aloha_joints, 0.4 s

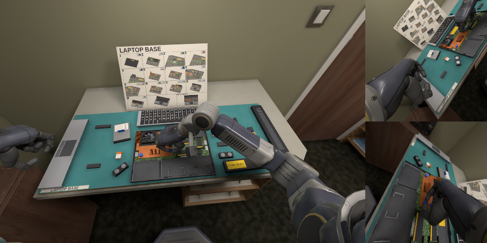R joints 31 49 -73 100 62 -74 -19, 421 13 895, 0 0 -100, 25 97 0, 3, tips 18 34 106, 18 57 108, 7 45 63, -10 43 56, -22 42 51. L joints 99 67 -59 118 91 -91 -12, 348 357 1042, 0 0 -100, -90 43 0, 7, tips 18 -31 106, 18 -63 108, 6 -44 74, -10 -40 66, -21 -39 60. Torso joints 572. Base. Camera 110 -6 1430, 65 -6 -76, -9 -100 0
[1.732, 1.173, -1.026, 2.063, 1.584, -1.591, -0.218, 0.08, 0.018, -0.031, 0.106, 0.018, -0.063, 0.108, 0.006, -0.044, 0.074, -0.010, -0.040, 0.066, -0.021, -0.039, 0.060, 0.539, 0.854, -1.277, 1.749, 1.080, -1.294, -0.332, 0.03, 0.018, 0.034, 0.106, 0.018, 0.057, 0.108, 0.007, 0.045, 0.063, -0.010, 0.043, 0.056, -0.022, 0.042, 0.051, 0.572, 0.000, 0.000, 0.000]

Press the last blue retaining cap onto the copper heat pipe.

[1.732, 1.173, -1.026, 2.063, 1.584, -1.591, -0.218, 0.08, 0.018, -0.030, 0.106, 0.018, -0.062, 0.108, 0.006, -0.044, 0.075, -0.010, -0.040, 0.066, -0.021, -0.039, 0.060, 0.543, 0.831, -1.294, 1.739, 1.060, -1.276, -0.345, 0.00, 0.018, 0.040, 0.103, 0.019, 0.051, 0.105, 0.007, 0.045, 0.063, -0.010, 0.043, 0.056, -0.022, 0.042, 0.051, 0.572, 0.000, 0.000, 0.000]
